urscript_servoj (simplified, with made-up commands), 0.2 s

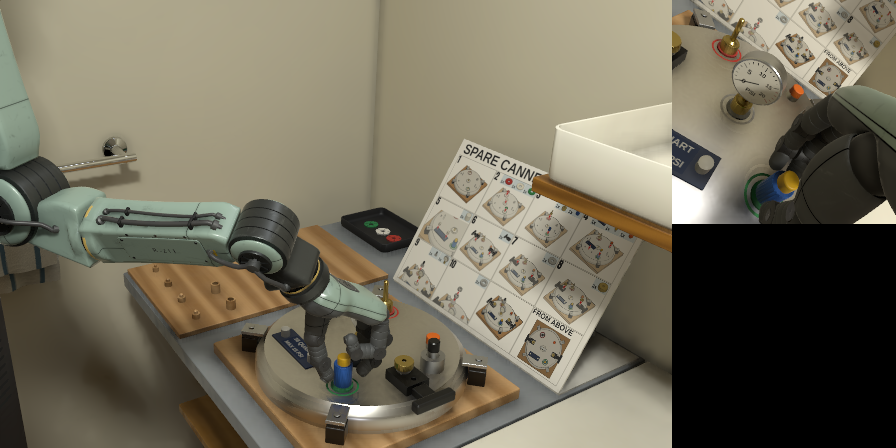R joints 100 6 92 28 -73 -50, 97 -501 92, 0 -1 -100, 61 -79 0, 31, tips 19 31 149, 31 81 150, 8 81 150, -13 48 80. Torso joints 800. Base. Camera -766 -605 696, 90 13 -41, 15 -99 3
servoj([1.7449, 0.0994, 1.6049, 0.4826, -1.2657, -0.8777])
rq_move(187)
set_thumb([0.019, 0.031, 0.149])
set_index([0.031, 0.081, 0.150])
set_middle([0.008, 0.081, 0.150])
set_ring([-0.013, 0.048, 0.080])
set_torso([0.800])
set_base([0.000, 0.000, 0.0000])

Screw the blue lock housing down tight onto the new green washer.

servoj([1.7807, 0.1954, 1.4816, 0.5984, -1.4332, -1.1946])
set_middle([0.008, 0.082, 0.150])
set_ring([-0.014, 0.048, 0.079])
set_base([0.000, 0.000, 0.0002])
